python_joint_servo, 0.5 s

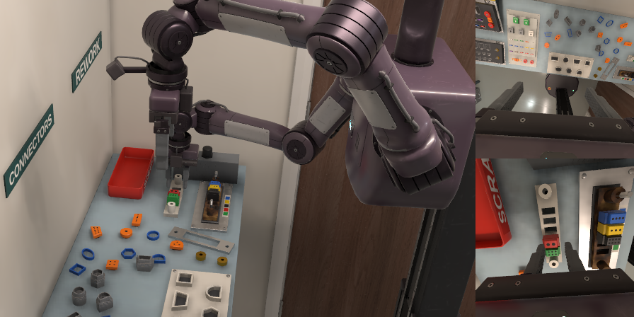R joints 21 12 27 66 -37 -90 -79, 521 -425 72, 0 0 -100, -100 6 0, 35. L joints 147 19 -133 88 -75 53 145, 508 153 522, 0 0 -100, 0 -100 0, 110. Torso joints 928. Base. Camera 418 1233 1138, -3 -86 -51, -100 0 7
right.servo_j([0.369, 0.201, 0.473, 1.155, -0.640, -1.565, -1.387])
right.gripper.move(0.035)
left.servo_j([2.572, 0.327, -2.326, 1.544, -1.311, 0.927, 2.538])
left.gripper.move(0.110)
torso.move(0.928)
base.move(0.000, 0.000, 0.000)

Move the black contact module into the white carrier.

right.servo_j([0.176, 0.019, 0.704, 1.525, -0.776, -1.711, -1.438])
left.servo_j([2.570, 0.325, -2.327, 1.540, -1.310, 0.928, 2.537])
